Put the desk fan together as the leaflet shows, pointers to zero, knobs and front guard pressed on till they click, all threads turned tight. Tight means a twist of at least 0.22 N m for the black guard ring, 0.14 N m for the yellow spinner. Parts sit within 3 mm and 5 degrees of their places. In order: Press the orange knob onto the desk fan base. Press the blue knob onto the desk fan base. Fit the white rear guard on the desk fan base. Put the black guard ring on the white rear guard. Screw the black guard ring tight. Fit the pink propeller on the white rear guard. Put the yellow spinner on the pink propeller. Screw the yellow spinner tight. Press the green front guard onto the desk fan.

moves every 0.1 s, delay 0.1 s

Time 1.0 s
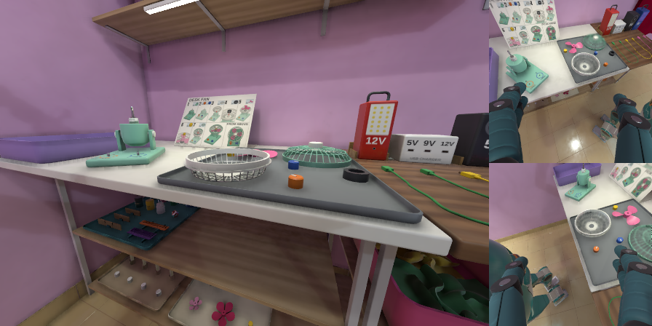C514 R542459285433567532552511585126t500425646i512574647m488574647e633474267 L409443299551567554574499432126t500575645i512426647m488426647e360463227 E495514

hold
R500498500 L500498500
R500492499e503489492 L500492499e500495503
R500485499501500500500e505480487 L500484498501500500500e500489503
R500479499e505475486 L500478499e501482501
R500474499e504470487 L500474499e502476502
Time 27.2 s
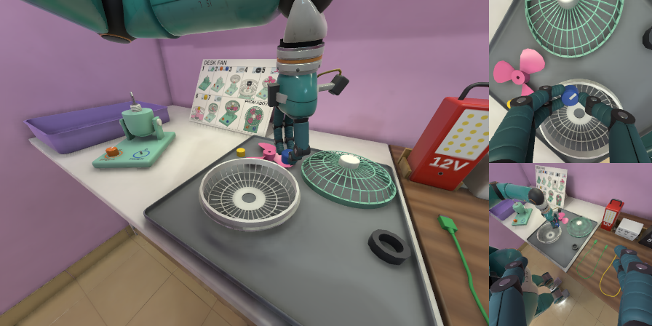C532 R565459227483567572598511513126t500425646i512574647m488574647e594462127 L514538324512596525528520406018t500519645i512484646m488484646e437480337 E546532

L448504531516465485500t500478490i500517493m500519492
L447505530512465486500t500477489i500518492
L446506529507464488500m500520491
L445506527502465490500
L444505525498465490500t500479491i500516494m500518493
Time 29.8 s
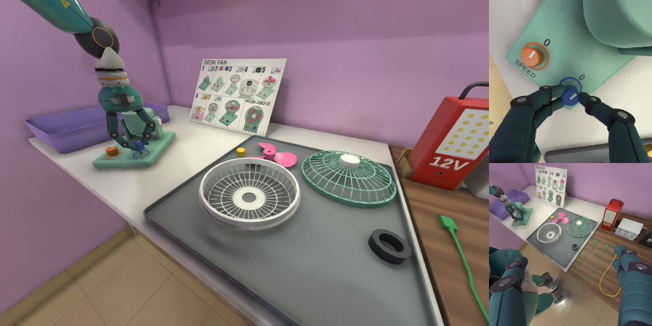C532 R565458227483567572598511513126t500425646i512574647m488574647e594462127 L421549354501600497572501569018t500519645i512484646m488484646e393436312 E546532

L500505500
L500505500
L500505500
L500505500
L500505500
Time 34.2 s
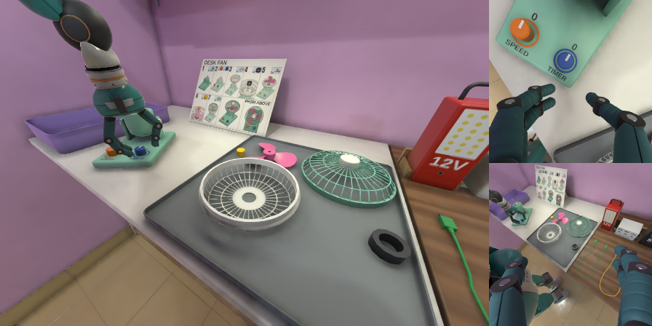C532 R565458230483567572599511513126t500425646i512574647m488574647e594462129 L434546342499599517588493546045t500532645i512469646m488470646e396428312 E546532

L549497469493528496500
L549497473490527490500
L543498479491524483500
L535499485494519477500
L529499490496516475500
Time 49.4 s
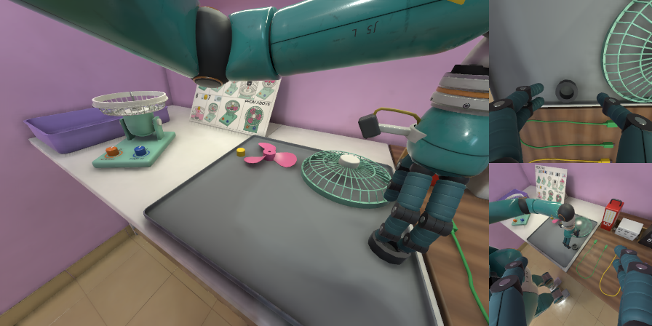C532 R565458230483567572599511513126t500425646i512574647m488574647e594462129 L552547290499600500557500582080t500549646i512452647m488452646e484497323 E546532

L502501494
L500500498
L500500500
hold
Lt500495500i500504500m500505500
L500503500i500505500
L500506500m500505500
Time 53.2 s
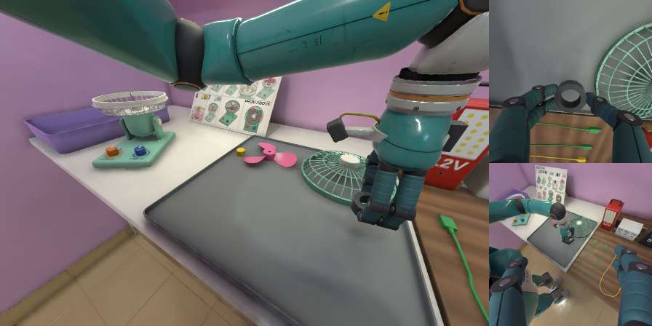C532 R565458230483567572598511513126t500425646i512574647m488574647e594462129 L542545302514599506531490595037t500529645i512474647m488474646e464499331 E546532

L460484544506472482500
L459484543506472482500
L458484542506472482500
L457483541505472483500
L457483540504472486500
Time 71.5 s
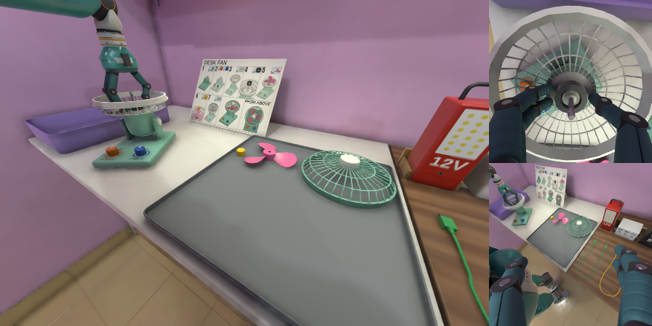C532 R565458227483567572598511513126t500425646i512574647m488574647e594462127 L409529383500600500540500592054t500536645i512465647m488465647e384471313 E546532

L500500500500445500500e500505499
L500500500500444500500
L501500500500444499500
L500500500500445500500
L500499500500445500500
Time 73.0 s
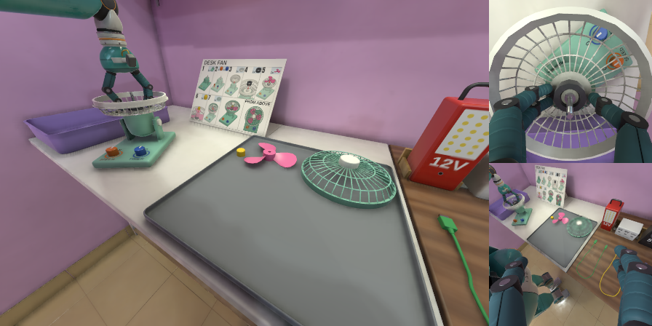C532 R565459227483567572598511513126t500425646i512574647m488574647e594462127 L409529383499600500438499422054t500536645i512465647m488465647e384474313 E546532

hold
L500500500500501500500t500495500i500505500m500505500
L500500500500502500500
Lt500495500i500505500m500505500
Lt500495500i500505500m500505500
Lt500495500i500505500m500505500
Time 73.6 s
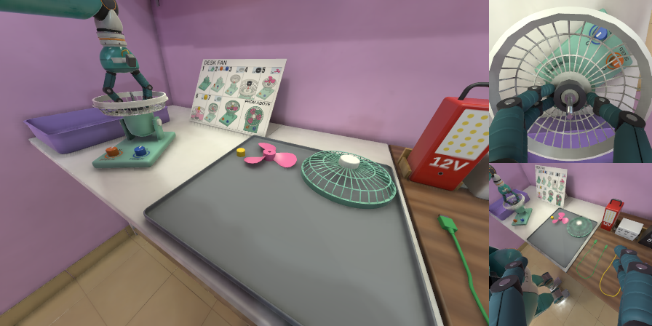C532 R565459227483567572598511513126t500425646i512574647m488574647e594462127 L409529383499600500437499423045t500532645i512469647m488469647e384474313 E546532

Lt500495500i500505500m500505500
Lt500498500i500502500m500502500
L500500500500504500500t500495499i500504499m500504499
L500500500500523500500t500491497i500507498m500507498
L500501500500544500500t500490497i500508498m500508498e500501500
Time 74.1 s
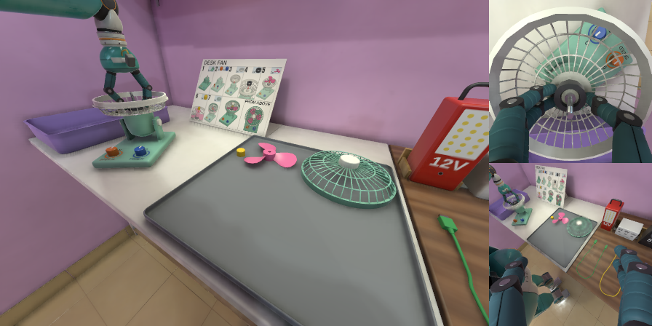C532 R565459227483567572598511513126t500425646i512574647m488574647e594462127 L409529383499600500431499427041t500529646i512471647m488472647e384474313 E546532

L500500500500553500500t500489497i500509498m500509498
L500500500500555500500
L500500500500556500500
L500500500500556501500
L500500499500556501500e500501500
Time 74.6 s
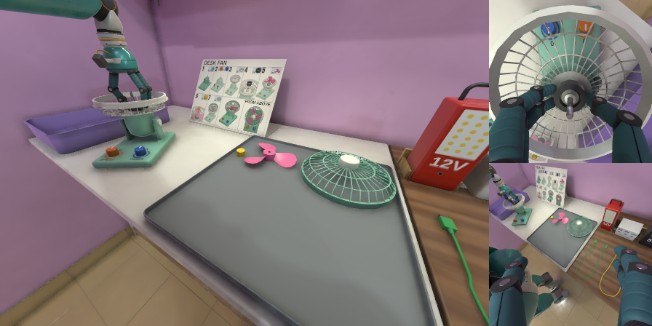C532 R565459227483567572598511513126t500425646i512574647m488574647e594462127 L409529383500600500402500518039t500528645i512472647m488472647e384473313 E546532

L500500499500555500500
L500500499500555500500
L500500499500555501500
L500500499500555501500
L499500499500556500500
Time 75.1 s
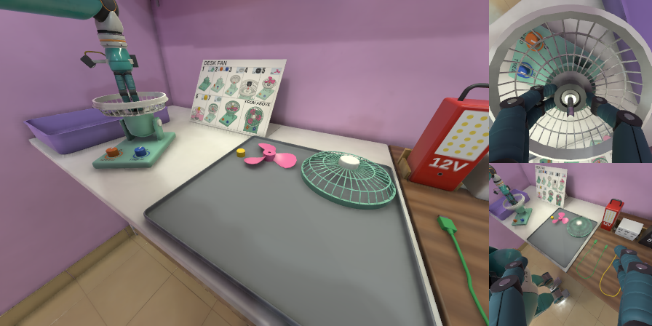C532 R565459227483567572598511513126t500425646i512574647m488574647e594462126 L409529383499600500465500594039t500528645i512472647m488472647e384473313 E546532

L499500499500556500500
L499500500500556500500e500502500
L499500500500555500500
L499500500500555500500
L499500500501556500500
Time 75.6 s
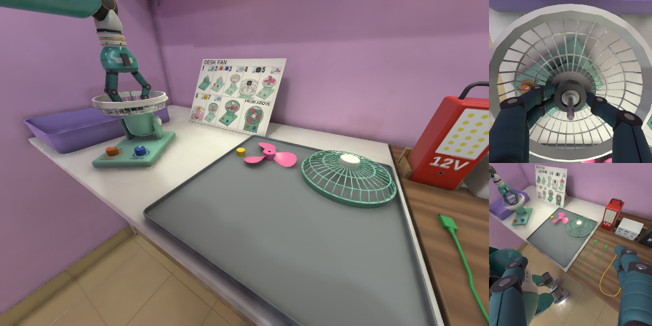C532 R565458230483567572598511513126t500425646i512574647m488574647e594462129 L409529386500600500571500571039t500529645i512472647m488473647e384471316 E546532

L499500500501556500500
L499500500500555500500
L499500500500555501500
L499500500500555500500
L499500500500556500500e501503501
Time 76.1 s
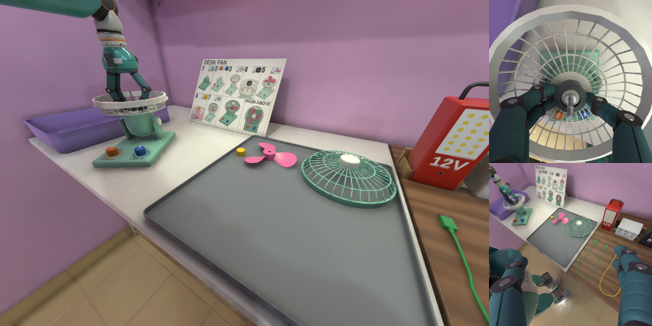C532 R565458227483567572598511513126t500425646i512574647m488574647e594462127 L409529383500600500599500485039t500529645i512472647m488473647e384470313 E546532

L499500500500555500500
L499500500500555500500
L500500500500556500500
L500500500500556500500
L500500500500555500500
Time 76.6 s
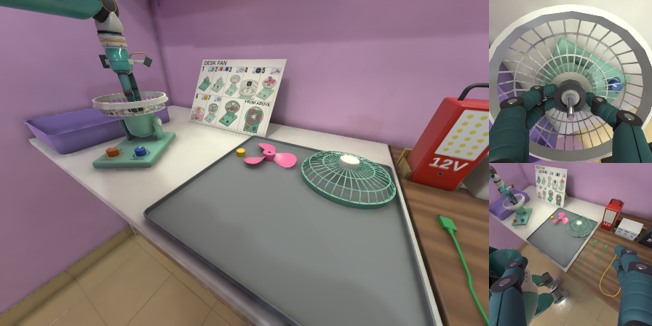C532 R565459230483567572598511513126t500425646i512574647m488574647e594462129 L409529386500600499527499404039t500529645i512472647m488473647e384470316 E546532

L499500500500552500500
L499500500500533500500
hold
hold
L500500500500500500500
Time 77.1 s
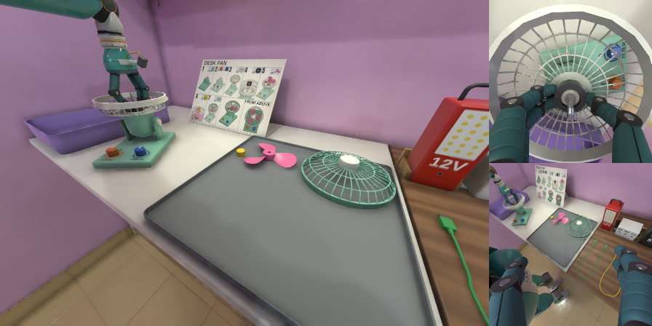C532 R565459230483567572598511513126t500425646i512574647m488574647e594462129 L409529386499600499478499403039t500529645i512472647m488473647e384470316 E546532

Lt500492498i500506499m500506499
L500500500500499500500t500497500i500502500m500502500
L500500500500498500500t500501500i500499500m500499500
L500500500500498500500t500502500i500498500m500498500
L500500500500495500500t500503500i500497500m500497500
L500500500500478500500t500504500i500496500m500496500e500504500
L500500500500459500500t500505500i500495500m500495500
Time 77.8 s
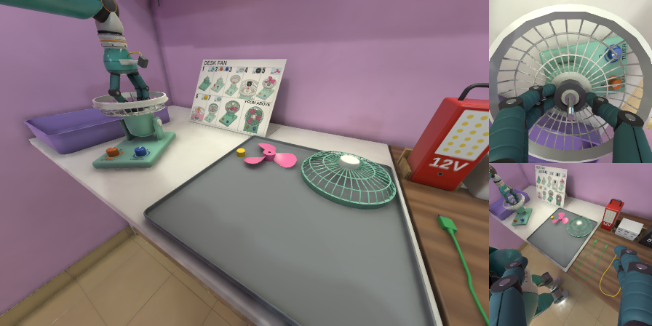C532 R565459227483567572598511513126t500425646i512574647m488574647e594462127 L409530383499600499486499401045t500531646i512469647m488470647e384470314 E546532

L500500499500450500500
L500500500500449500500m500497500
L500500500500448500500
L500500500500448500500e500503500
L500500500501448500500
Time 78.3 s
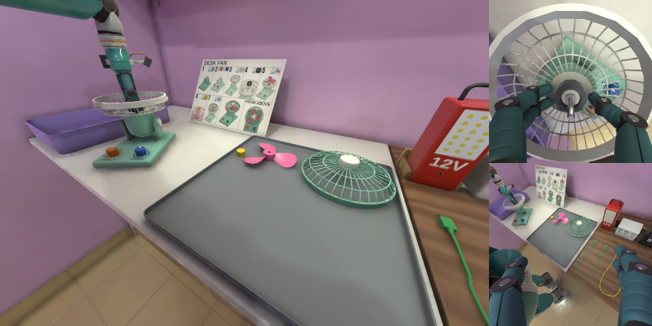C532 R565459227483567572598511513126t500425646i512574647m488574647e594462127 L409530383500600499564499423053t500535646i512465647m488466647e384470314 E546532

L500500500501448500500
L500500499500448500500
L501499500500448499500
L500500500500448499500e500503501
L500500500500448500500
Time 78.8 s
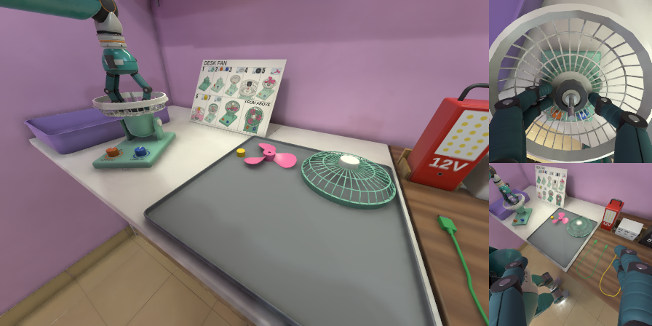C532 R565459227483567572598511513126t500425646i512574647m488574647e594462127 L409530383500600500599500510053t500536646i512465647m488465647e384471313 E546532

L500500500500448500500
L500499500500448500500
L500500500500448500500e501504501
L500500500500452500500
L500501500500469500500
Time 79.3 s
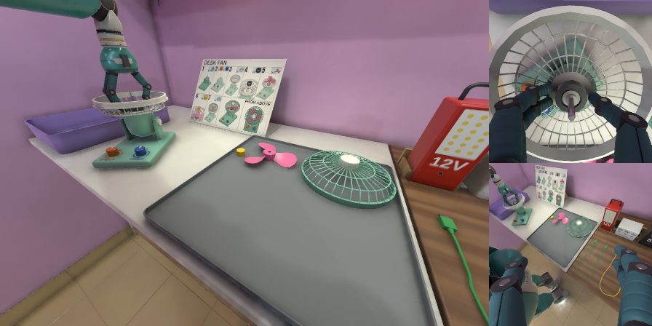C532 R565459227483567572598511513126t500425646i512574647m488574647e594462127 L409529383500600500548500588053t500536646i512465647m488465647e384472313 E546532

hold
hold
hold
L500500500500501500500t500495500i500505500m500505500
L500500500500502500500
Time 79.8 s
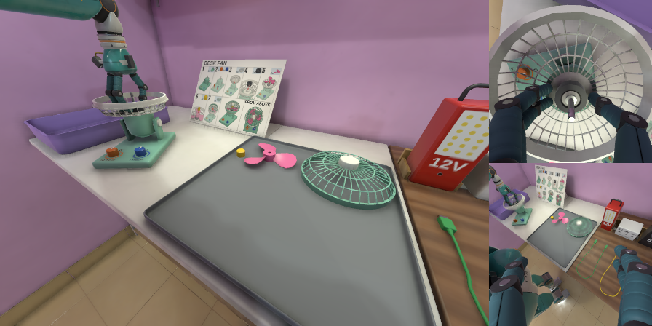C532 R565459227483567572598511513126t500425646i512574647m488574647e594462126 L409530383499600500522500597052t500535646i512466647m488466647e384473313 E546532

Lt500495500i500505500m500505500
Lt500494500i500506500m500506500
Lt500494500i500506500m500506500
Lt500500499i500506500m500506500
Lt500497499i500502499m500502499
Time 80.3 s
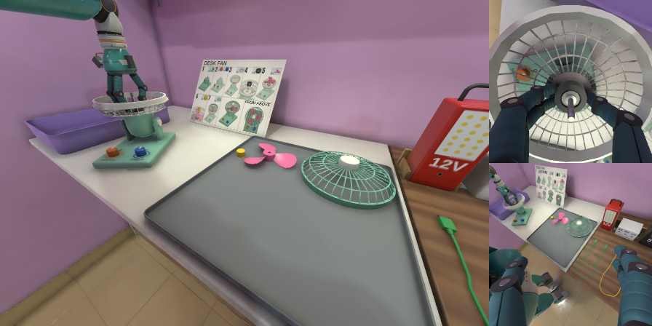C532 R565459227483567572598511513126t500425646i512574647m488574647e594462126 L409530383499600500524500597041t500530646i512472647m488472647e384473313 E546532

L500500500500504500500t500493498i500504498m500504498
L500500501500520500500t500488497i500506498m500506498
L500500500500537500500t500487497i500507498m500507498
L500500500500546500500t500489497m500508498
L500499499500548500500t500491498i500506499m500507499
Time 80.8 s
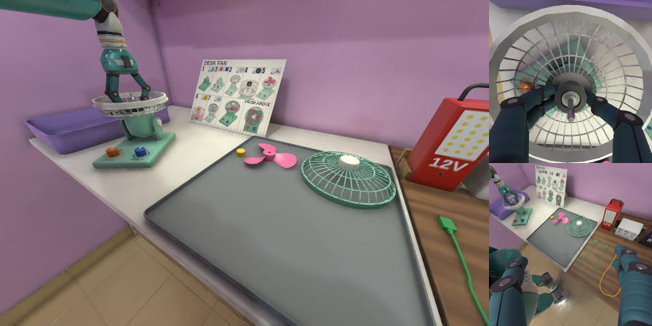C532 R565459227483567572598511513126t500425646i512574647m488574647e594462126 L409530383500600500558500582039t500529645i512473646m488472646e384472313 E546532

L500499499500547500500t500490498i500507499
L500500499500547500500t500491498i500506499
L500500499500548500500t500490497i500507498m500507498e500502500
L500500499500544500500t500489497m500508498
L500500499500527500500
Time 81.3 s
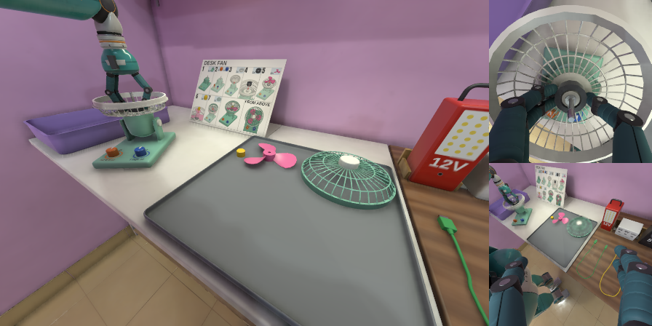C532 R565459227483567572598511513126t500425646i512574647m488574647e594462127 L409530383500600500600500500039t500529645i512473646m488473647e384472313 E546532

L500499499500510500500
hold
hold
L499501499500508500500t500487497i500509498m500509498
L499503499500516500500t500484495i500511497m500512497
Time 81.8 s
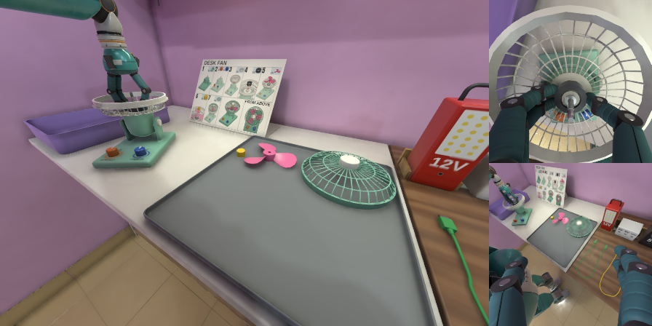C532 R565459227483567572598511513126t500425646i512574647m488574647e594462126 L409530383500600500599500486039t500529645i512473646m488473647e384471313 E546532

L499503499499519500500
L499502499499520501500
L499502499500520500500
L499502499500520500500
L499502499500520500500
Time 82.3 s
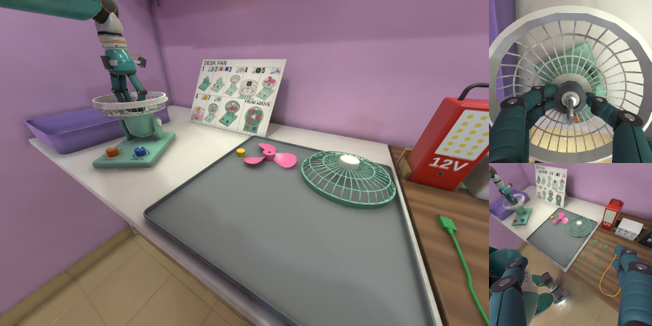C532 R565459230483567572598511513126t500425646i512574647m488574647e594462129 L409530386500600500589500454038t500528645i512474646m488473646e384471316 E546532

L499502499500519500500
L498502498499512500500
hold
hold
L498501499500500500500t500489497i500507498m500509498
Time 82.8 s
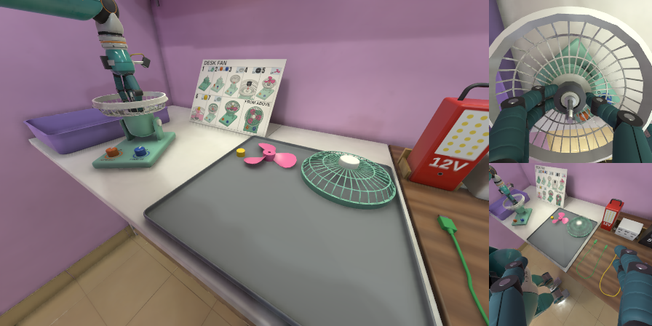C532 R565459230483567572598511513126t500425646i512574647m488574647e594462129 L409530386500600499578499437037t500528645i512474646m488473646e384470316 E546532

L498500499500499500500t500496499i500503499m500503499
Lt500501500i500499500m500499500
Lt500502500i500498500m500498500
Lt500503500i500497500m500497500
L498499499t500503500i500496500m500496500
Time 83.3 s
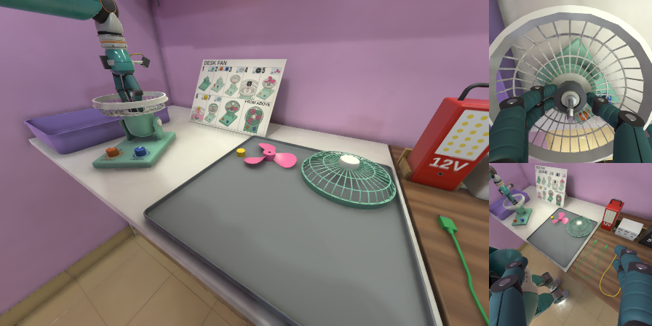C532 R565459227483567572598511513126t500425646i512574647m488574647e594462127 L409530383500600499578499437042t500531645i512472646m488471646e384471313 E546532

L499496499500501500500t500512500i500486500m500488500
L500491500500502500500t500518500i500484501m500485501
L501479500t500513500m500488500e500494501
L503467498501500501500t500506500m500493500e499491500
Re499498499 L510460493505498501500t500499500i500498500e494491494
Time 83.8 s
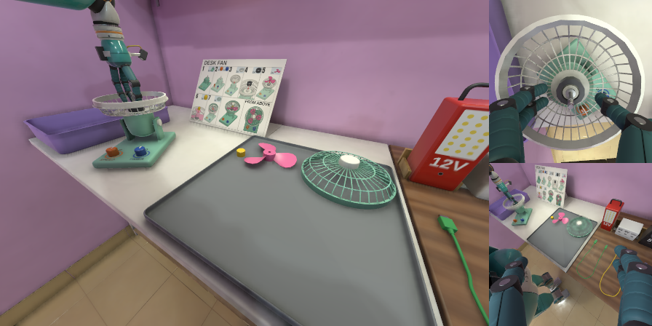C532 R565459227483567572598511513126t500425646i512574647m488574647e594462127 L409523383500600500577500436073t500547645i512457647m488457647e384469313 E546532

L519460488509497501500t500499500e489494488
Re502503502 L528475481514495501500e483501482
L537486477521494500500e480507478
L540504474524493499500e483518480
L544512475526493496500
